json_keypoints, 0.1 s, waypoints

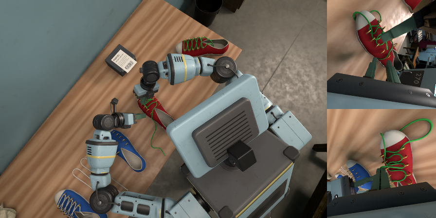R 563 95 104, -18 43 -88, -21 -89 -40, 1. L 514 148 103, -25 -68 -69, -57 -47 67, 26. Base. Camera 321 182 1175, 14 -13 -98, -64 -77 1
{"right": {"points": [584.2, 43.3, 209.8, 565.1, 104.8, 108.0, 560.7, 85.9, 99.6]}, "left": {"points": [544.3, 229.4, 185.9, 501.0, 137.1, 118.6, 527.7, 158.8, 87.6]}, "base": [0.0, 0.0, 0.000]}

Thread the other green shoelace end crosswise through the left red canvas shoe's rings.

{"right": {"points": [584.1, 55.9, 213.1, 565.5, 109.6, 107.0, 563.8, 91.0, 99.7]}, "left": {"points": [542.7, 226.4, 178.6, 498.8, 133.9, 111.7, 525.8, 156.1, 80.0]}, "base": [0.1, 0.2, -0.001]}
